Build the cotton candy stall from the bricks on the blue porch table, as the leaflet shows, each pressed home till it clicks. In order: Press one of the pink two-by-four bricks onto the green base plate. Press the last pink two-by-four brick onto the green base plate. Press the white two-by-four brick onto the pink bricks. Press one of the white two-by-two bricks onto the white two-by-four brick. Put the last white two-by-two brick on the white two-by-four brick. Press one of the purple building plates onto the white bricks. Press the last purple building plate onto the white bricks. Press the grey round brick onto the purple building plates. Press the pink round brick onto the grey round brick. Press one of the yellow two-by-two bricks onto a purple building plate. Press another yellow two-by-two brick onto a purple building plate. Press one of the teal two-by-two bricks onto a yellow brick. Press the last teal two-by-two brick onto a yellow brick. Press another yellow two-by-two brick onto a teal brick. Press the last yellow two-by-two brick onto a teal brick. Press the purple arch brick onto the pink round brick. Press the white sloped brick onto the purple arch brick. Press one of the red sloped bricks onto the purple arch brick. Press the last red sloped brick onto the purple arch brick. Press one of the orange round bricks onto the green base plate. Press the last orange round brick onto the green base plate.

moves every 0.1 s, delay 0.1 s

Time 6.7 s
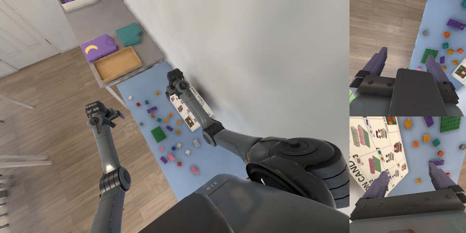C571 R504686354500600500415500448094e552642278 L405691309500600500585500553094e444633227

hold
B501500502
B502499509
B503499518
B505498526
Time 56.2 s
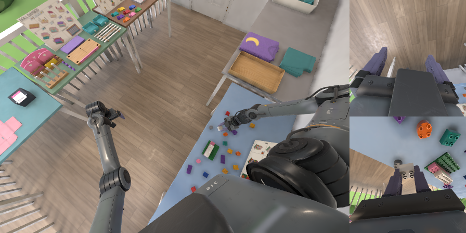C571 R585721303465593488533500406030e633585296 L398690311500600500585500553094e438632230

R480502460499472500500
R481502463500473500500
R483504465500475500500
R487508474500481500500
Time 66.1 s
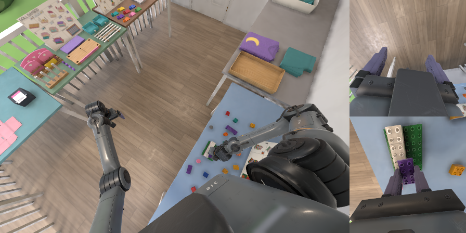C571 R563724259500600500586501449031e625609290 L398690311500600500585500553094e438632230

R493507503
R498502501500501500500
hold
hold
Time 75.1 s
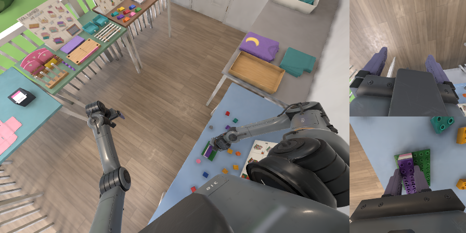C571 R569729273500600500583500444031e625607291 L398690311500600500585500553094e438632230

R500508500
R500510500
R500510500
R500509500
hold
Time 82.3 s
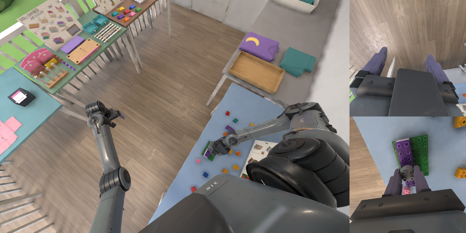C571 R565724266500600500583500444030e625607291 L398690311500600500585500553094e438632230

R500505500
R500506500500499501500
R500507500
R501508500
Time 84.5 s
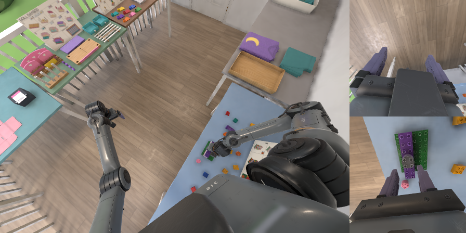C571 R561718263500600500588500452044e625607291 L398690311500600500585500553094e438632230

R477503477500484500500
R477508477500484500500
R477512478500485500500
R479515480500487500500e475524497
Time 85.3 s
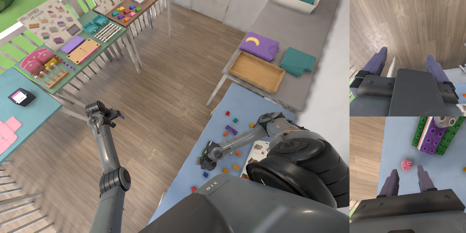C571 R543727246500600500600500492044e609627288 L398690311500600500585500553094e438632230

R499503500
hold
hold
R500508500500499500500
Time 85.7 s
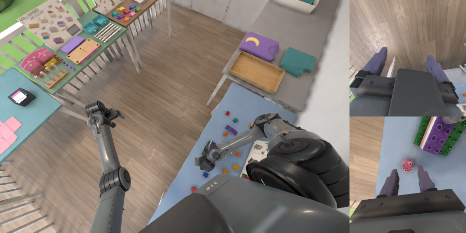C571 R542729245500600500600500493044e607628287 L398690311500600500585500553094e438632230

R501516500
R500519500
R500519500
R500516500
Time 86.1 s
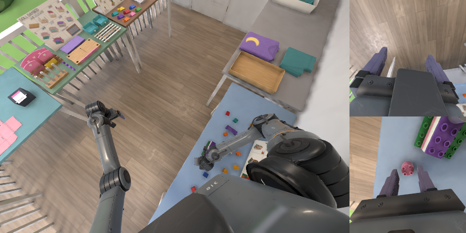C571 R543735245500600500600500494044e605630287 L398690311500600500585500553094e438632230

R500510500
R500505500
hold
hold
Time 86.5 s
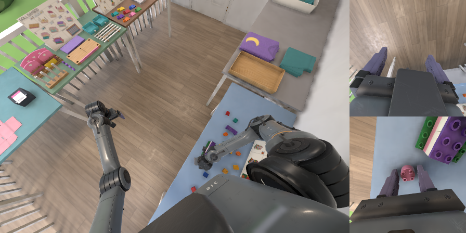C571 R543740245500600500600500494044e603631286 L398690311500600500585500553094e438632230

R500500500500500500460
R500500500500500500460
R500500500500500500460
hold
R500500500500500500464
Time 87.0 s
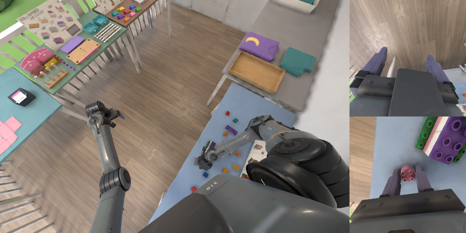C571 R543740245500600500600500494031e602631286 L398690311500600500585500553094e438632230

hold
R500498500
R500490500
R501480500
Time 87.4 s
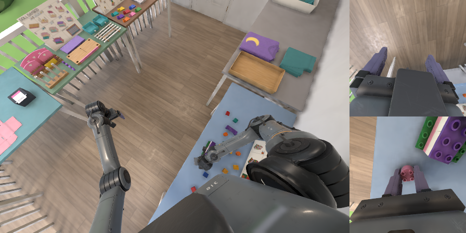C571 R542739245500600500600500494030e603631286 L398690311500600500585500553094e438632230

R503469502500502500500
R505463505500503500500
R510466510500506500500
R514472514500510500500
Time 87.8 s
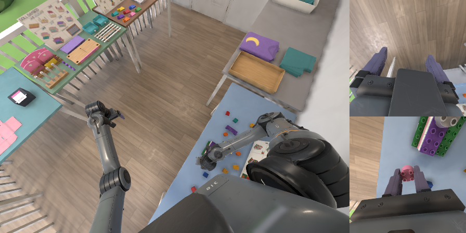C571 R544725247500600500599500490030e609626288 L398690311500600500585500553094e438632230

R519478518500513500500
R523484522500515500500
R524490523500516500500
R523496523500516499500
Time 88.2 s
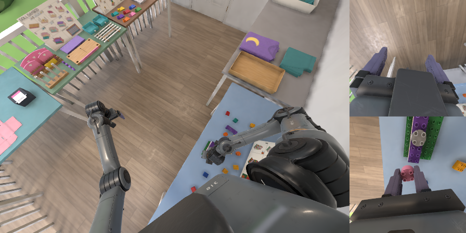C571 R553716256500600500595500469030e620615290 L398690311500600500585500553094e438632230

R522501521500516500500
R521504520500514500500
R516507516500510500500
R510510510500507500500
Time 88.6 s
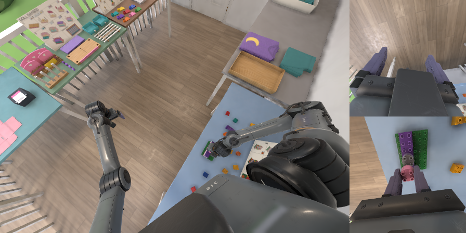C571 R563717265500600500586500449030e626606291 L398690311500600500585500553094e438632230

R505507504500504500500
R502502501
hold
hold
R500503500
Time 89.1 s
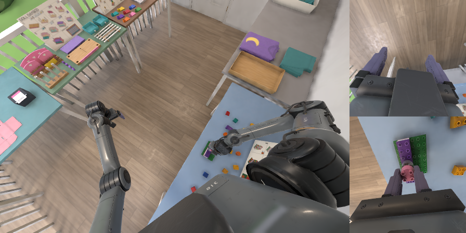C571 R565719266500600500583500445030e627605291 L398690311500600500585500553094e438632230

R500506500
R500507500
R500507500
R500507500
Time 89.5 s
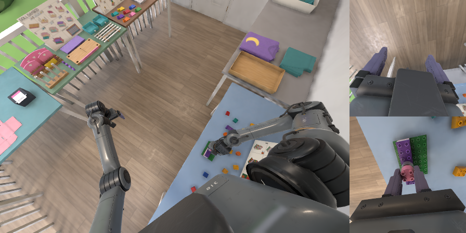C571 R565721267500600500583500445030e626606291 L398690311500600500585500553094e438632230

R500508500
R500508500
hold
hold
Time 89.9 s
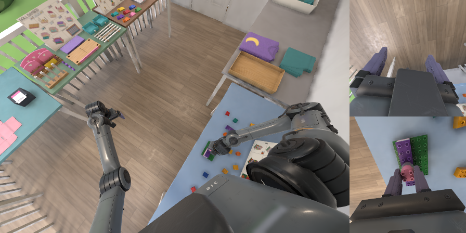C571 R565723267500600500583500445030e626607290 L398690311500600500585500553094e438632230

R500503500
R500501500500500500514
hold
hold
hold
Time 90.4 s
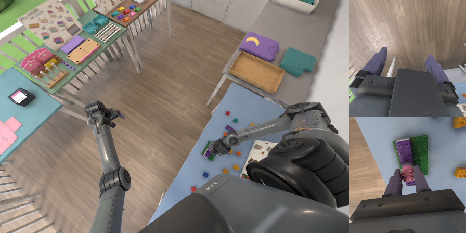C571 R565723267500600500583500445030e626607291 L398690311500600500585500553094e438632230

hold
R500499500
R500497500
R501488500
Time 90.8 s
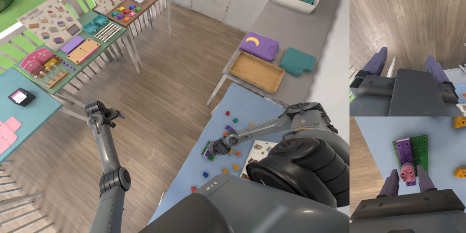C571 R565723267500600500583500445044e626607290 L398690311500600500585500553094e438632230

R502479500
R507479500
R514483499
R526488498500498500500
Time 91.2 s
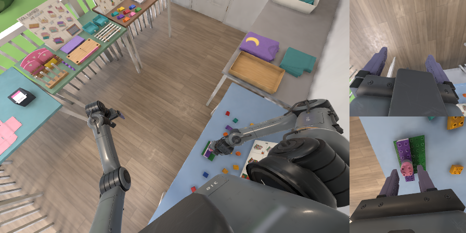C571 R566715267500600500583500445044e629601292 L398690311500600500585500553094e438632230

R537494497500497500500
R541500496
R539506497500498500500
R538515497500497500500
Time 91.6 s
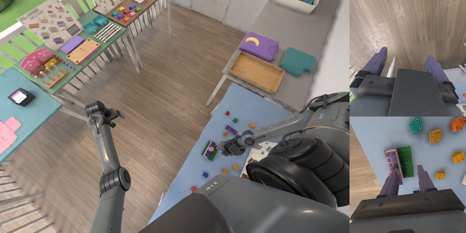C571 R581712265500600500585500447044e634589292 L398690311500600500585500553094e438632230

R538524497
R536528497500498500500
R533528497500498500500
R526522498500498500500
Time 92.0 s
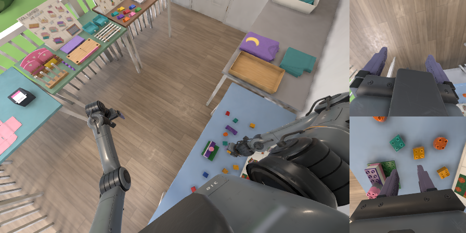C571 R598722264500600500587500450044e636589290 L398690311500600500585500553094e438632230

R519515499
R509508499
R502502500
hold
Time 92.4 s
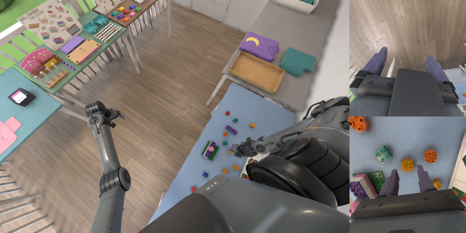C571 R606729263500600500588500452044e636592288 L398690311500600500585500553094e438632230

hold
R500508501500502500500
R500516501500504500500
R499520500
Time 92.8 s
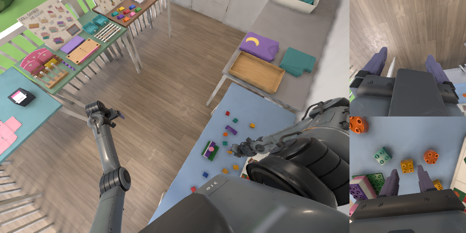C571 R606732263500600500587500450044e635593287 L398690311500600500585500553094e438632230

R500519500
R500515500
R500510500
R501505500
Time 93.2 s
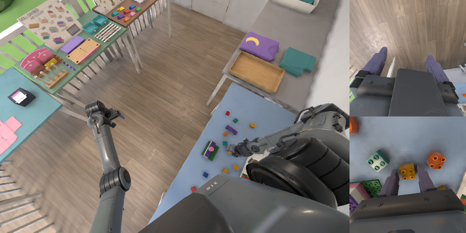C571 R606739263500600500586500449044e633600285 L398690311500600500585500553094e438632230

R500502500
hold
R500500500501500500460
R500499500501500500460
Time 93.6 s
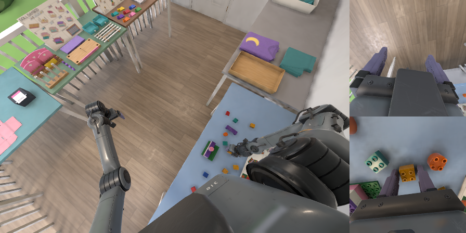C571 R606740264500600500586500449044e633601285 L398690311500600500585500553094e438632230

R500499500500500500460
R500500501
R500500500500500500461
hold
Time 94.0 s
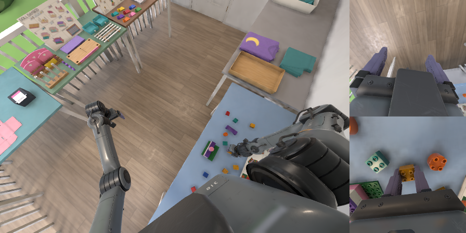C571 R606740264500600500586500449031e633601285 L398690311500600500585500553094e438632230

R500498500
R500488500
R499477501
R494471503500501500500
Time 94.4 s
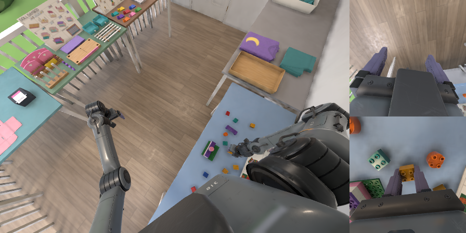C571 R606736263500600500586500449030e634599285 L398690311500600500585500553094e438632230

R485470505
R473471510500501500500
R464471514
R459472516499502500500
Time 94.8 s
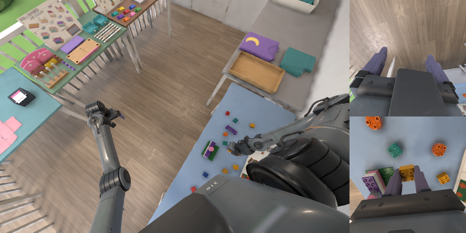C571 R597723267500600500585500447030e636590289 L398690311500600500585500553094e438632230

R457475516
R458481516500502500500
R461488515
R470499511500501500500
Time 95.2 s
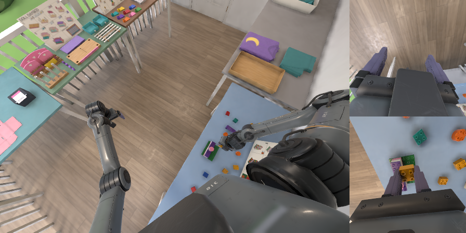C571 R579713274500600500583500445030e634588293 L398690311500600500585500553094e438632230

R481507507e490516505
R491507503
hold
hold
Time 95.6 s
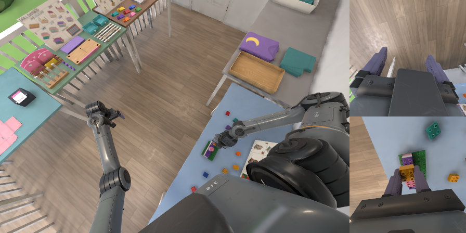C571 R571714277500600500583500445030e630595295 L398690311500600500585500553094e438632230

hold
R500511500
R500522500
R500525499
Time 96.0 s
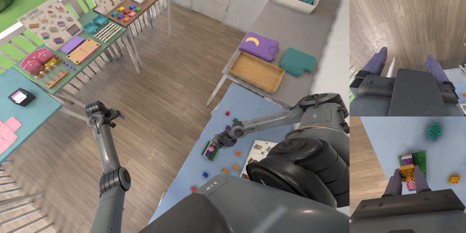C571 R572718277500600500583500445030e630596294 L398690311500600500585500553094e438632230

R500523500
R500516500
R500509500
R500507500
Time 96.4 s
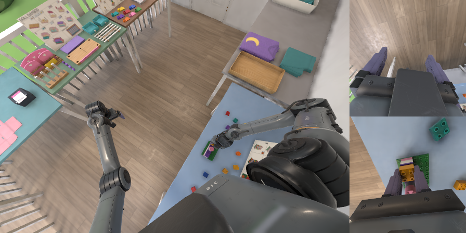C571 R571726277500600500583500445030e627603293 L398690311500600500585500553094e438632230

R500510500
R500511500
hold
hold
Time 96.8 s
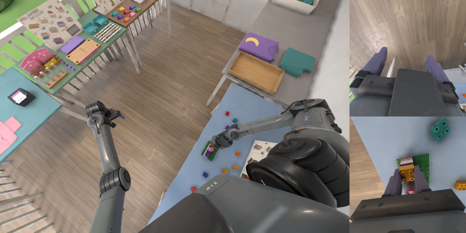C571 R571727277500600500583500445031e627603292 L398690311500600500585500553094e438632230

hold
R500503499
R500501499500500500513
R500500499
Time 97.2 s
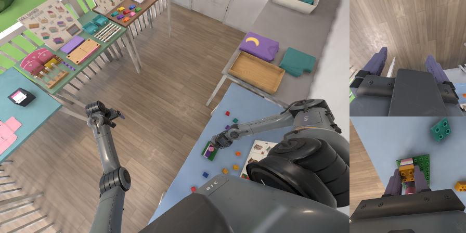C571 R571727277500600500583500445030e627604292 L398690311500600500585500553094e438632230

hold
hold
hold
hold
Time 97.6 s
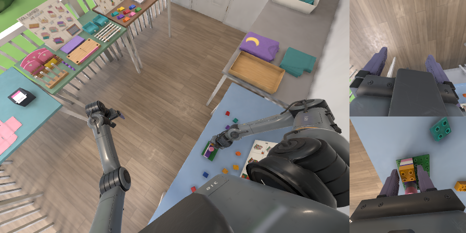C571 R571727277500600500583500445043e627604292 L398690311500600500585500553094e438632230

R500498500
R500487500
R500476500
R501471499500501500500
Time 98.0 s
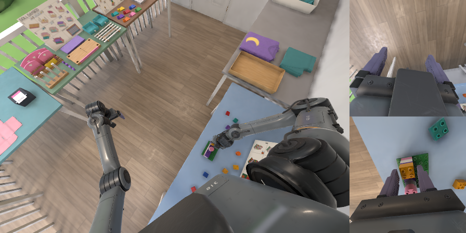C571 R571723276500600500583500445043e628602293 L398690311500600500585500553094e438632230

R502472494
R507480483500502500500
R512489472500503500500
R515494463500504500500
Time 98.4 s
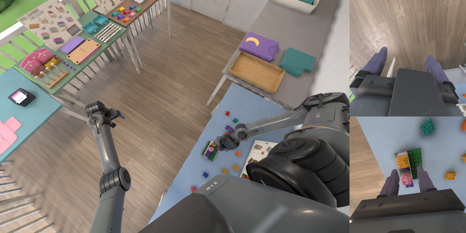C571 R574713271500600500582500442043e631594293 L398690311500600500585500553094e438632230

R517497457500505500500
R517505456500505500500
R517514458500505500500
R517520459501505500500
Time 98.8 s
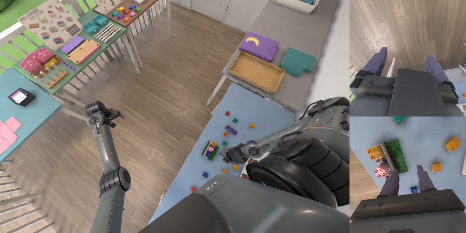C571 R580713255500600500578499437043e634594289 L398690311500600500585500553094e438632230

R516523460501505500500
R515525461500505501500
R514525464500504501500
R512520471500503500500
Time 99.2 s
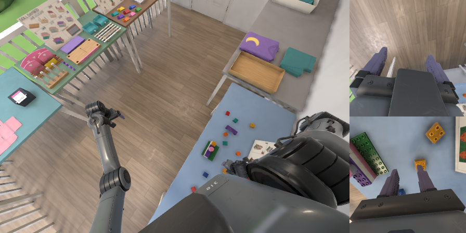C571 R588724235500600500572500431043e634604279 L398690311500600500585500553094e438632230

R508513479500502500500e495514489
R504507490
hold
hold
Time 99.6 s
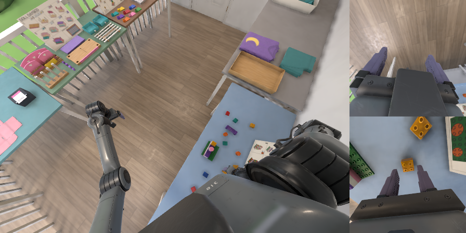C571 R591730227500600500570500429043e632611273 L398690311500600500585500553094e438632230

hold
R501508500
R501516500
R500519500500501500500
R500518501
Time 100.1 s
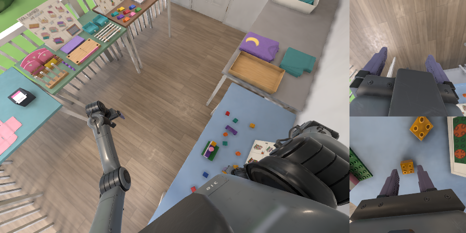C571 R591733227500600500571500429043e631613272 L398690311500600500585500553094e438632230

R500515501
R499511500
R500506500
hold
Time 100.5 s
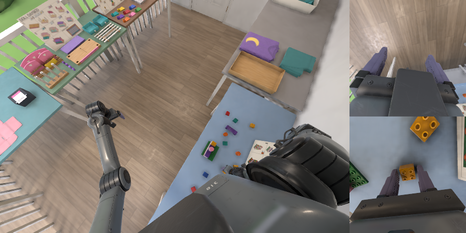C571 R591739227500600500570500429043e629616270 L398690311500600500585500553094e438632230

hold
R500499500500500500460
R500500500500500500460
R500500500500500500460
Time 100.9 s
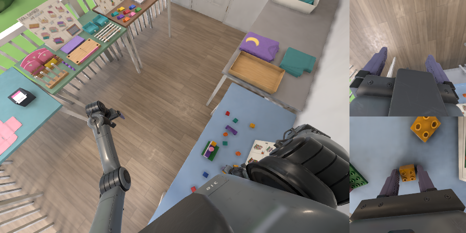C571 R591740227500600500570500428043e629617270 L398690311500600500585500553094e438632230

R500500500500500500460
hold
hold
R500498500
R500489500
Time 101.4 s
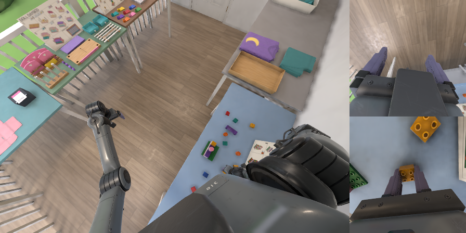C571 R591740227500600500570500428030e629617270 L398690311500600500585500553094e438632230

R499479500
R497474503500499500500
R491472507500498500500
R482473516500497500500
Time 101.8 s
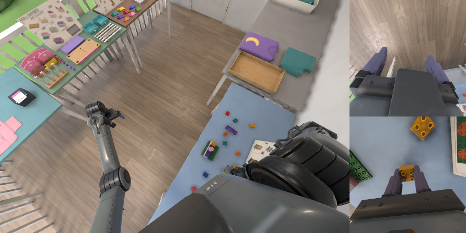C571 R591732228500600500570500429030e632612273 L398690311500600500585500553094e438632230

R474475524500495500500
R469477528500494500500
R467478528500494500500
R466479528500494500500
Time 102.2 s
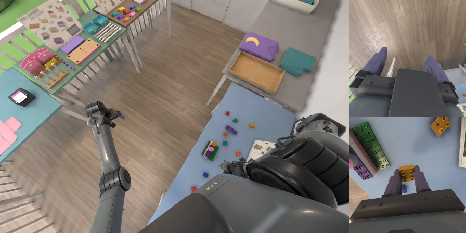C571 R580721237500600500575500434030e633606279 L398690311500600500585500553094e438632230

R466481530500494500500
R467487529500495500500
R470494526500495500500
R477502519499496500500
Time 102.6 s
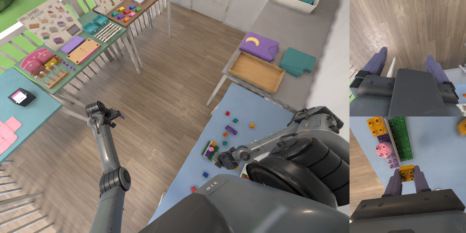C571 R565712251500600500581500441030e630605285 L398690311500600500585500553094e438632230

R486509513499497500500
R494507506
hold
hold
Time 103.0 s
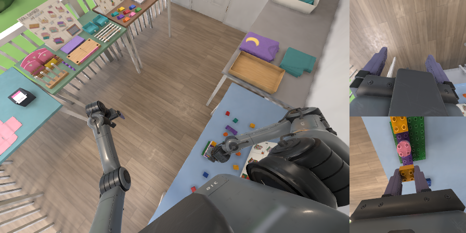C571 R558714257500600500583500445030e627610287 L398690311500600500585500553094e438632230

R500511499e496505501
R501522499
R500525499
R500523500
